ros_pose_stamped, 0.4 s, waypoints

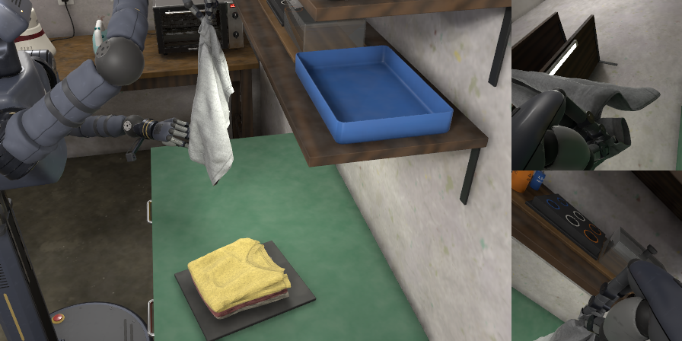R 547 19 1421, 31 0 -95, 95 1 31, 0, tips 15 37 125, 21 49 125, 7 49 126, -13 47 122, -28 49 109. L 487 86 1010, 88 -28 -39, -5 74 -67, 0, tips 15 -40 124, 23 -51 126, 3 -46 125, -13 -47 122, -28 -48 109. Base. Camera 387 -1309 1856, 17 81 -56, 98 -22 -2
right_pose: {position: {x: 0.5466, y: 0.0187, z: 1.4208}, orientation: {x: 0.695, y: 0.702, z: 0.109, w: 0.113}}
right_gripper: {position: 0.0000}
right_thumb: {thumb_x: 0.0147, thumb_y: 0.0374, thumb_z: 0.1246}
right_index: {index_x: 0.0213, index_y: 0.0493, index_z: 0.1253}
right_middle: {middle_x: 0.0066, middle_y: 0.0494, middle_z: 0.1263}
right_ring: {ring_x: -0.0126, ring_y: 0.0470, ring_z: 0.1217}
right_little: {little_x: -0.0276, little_y: 0.0491, little_z: 0.1090}
left_pose: {position: {x: 0.4871, y: 0.0857, z: 1.0096}, orientation: {x: -0.205, y: 0.807, z: -0.294, w: 0.470}}
left_gripper: {position: 0.0000}
left_thumb: {thumb_x: 0.0153, thumb_y: -0.0403, thumb_z: 0.1244}
left_index: {index_x: 0.0229, index_y: -0.0507, index_z: 0.1258}
left_middle: {middle_x: 0.0026, middle_y: -0.0458, middle_z: 0.1250}
left_ring: {ring_x: -0.0125, ring_y: -0.0468, ring_z: 0.1220}
left_little: {little_x: -0.0280, little_y: -0.0485, little_z: 0.1094}
base: {forward: 0.0000, left: 0.0000, turn_left: 0.000}

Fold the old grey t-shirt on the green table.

right_pose: {position: {x: 0.5465, y: 0.0096, z: 1.4173}, orientation: {x: 0.695, y: 0.702, z: 0.109, w: 0.112}}
right_thumb: {thumb_x: 0.0187, thumb_y: 0.0699, thumb_z: 0.1091}
right_index: {index_x: 0.0189, index_y: 0.0310, index_z: 0.1163}
right_middle: {middle_x: 0.0049, middle_y: 0.0395, middle_z: 0.1203}
right_ring: {ring_x: -0.0126, ring_y: 0.0465, ring_z: 0.1216}
right_little: {little_x: -0.0275, little_y: 0.0491, little_z: 0.1089}
left_pose: {position: {x: 0.4876, y: 0.1059, z: 1.0272}, orientation: {x: -0.249, y: 0.832, z: -0.330, w: 0.371}}
left_thumb: {thumb_x: 0.0194, thumb_y: -0.0716, thumb_z: 0.1081}
left_index: {index_x: 0.0185, index_y: -0.0315, index_z: 0.1166}
left_middle: {middle_x: 0.0048, middle_y: -0.0388, middle_z: 0.1205}
left_ring: {ring_x: -0.0125, ring_y: -0.0475, ring_z: 0.1219}
left_little: {little_x: -0.0280, little_y: -0.0484, little_z: 0.1094}
base: {forward: 0.0001, left: 0.0000, turn_left: 0.000}
